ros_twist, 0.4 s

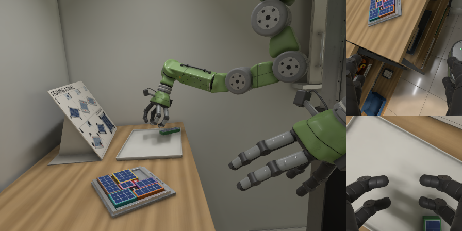R 450 -482 73, 43 10 -89, 22 -97 -1, 41, tips 18 -29 131, 18 29 130, -18 29 130, -18 -29 130. L 392 201 138, 38 -55 -74, -92 -14 -36, 126, tips 18 74 147, 18 -74 147, -18 -74 147, -18 74 147. Base. Camera 665 527 350, -29 -93 -23, -95 31 -5

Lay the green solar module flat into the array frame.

right_twist: {linear: {x: -0.159, y: -0.150, z: -0.047}, angular: {x: -0.01, y: -0.02, z: 0.00}}
right_gripper: {position: 0.042}
right_thumb: {thumb_x: 0.000, thumb_y: 0.000, thumb_z: 0.000}
right_index: {index_x: 0.000, index_y: 0.000, index_z: 0.000}
right_middle: {middle_x: 0.000, middle_y: 0.000, middle_z: 0.000}
right_ring: {ring_x: 0.000, ring_y: 0.000, ring_z: 0.000}
left_twist: {linear: {x: 0.000, y: -0.001, z: 0.000}, angular: {x: 0.00, y: 0.00, z: 0.00}}
left_gripper: {position: 0.126}
left_thumb: {thumb_x: 0.000, thumb_y: 0.000, thumb_z: 0.000}
left_index: {index_x: 0.000, index_y: 0.000, index_z: 0.000}
left_middle: {middle_x: 0.000, middle_y: 0.000, middle_z: 0.000}
left_ring: {ring_x: 0.000, ring_y: 0.000, ring_z: 0.000}
cmd_vel: {linear: {x: 0.000, y: 0.000}, angular: {z: 0.000}}
